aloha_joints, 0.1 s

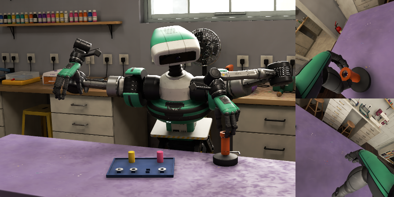R joints 130 87 -72 119 84 -101 45, 445 -365 1061, 0 0 -100, 96 -29 0, 96, tips 15 -12 123, 21 106 124, 4 106 125, -13 107 122, -28 104 102. L joints 149 63 -117 123 75 -95 96, 507 287 940, 0 -1 -100, -73 -68 1, 32, tips 15 -23 124, 24 -70 126, 6 -72 125, -10 -41 58, -21 -40 52. Torso joints 126. Base. Camera 2161 484 1401, -94 -28 -19, -28 96 -3
[2.609, 1.101, -2.048, 2.139, 1.311, -1.662, 1.674, 0.34, 0.015, -0.023, 0.124, 0.024, -0.070, 0.126, 0.006, -0.072, 0.125, -0.010, -0.041, 0.058, -0.021, -0.040, 0.052, 2.274, 1.516, -1.258, 2.078, 1.470, -1.757, 0.788, 1.00, 0.015, -0.012, 0.123, 0.021, 0.106, 0.124, 0.004, 0.106, 0.125, -0.013, 0.107, 0.122, -0.028, 0.104, 0.102, 0.126, 0.000, 0.000, 0.000]

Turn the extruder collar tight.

[2.583, 1.289, -1.992, 2.204, 1.288, -1.445, 1.207, 0.18, 0.016, -0.039, 0.120, 0.023, -0.059, 0.123, 0.006, -0.062, 0.122, -0.010, -0.041, 0.057, -0.021, -0.040, 0.052, 2.271, 1.519, -1.260, 2.081, 1.469, -1.753, 0.787, 1.00, 0.015, -0.012, 0.123, 0.021, 0.106, 0.124, 0.004, 0.106, 0.125, -0.013, 0.107, 0.122, -0.028, 0.104, 0.102, 0.127, 0.000, 0.000, 0.000]
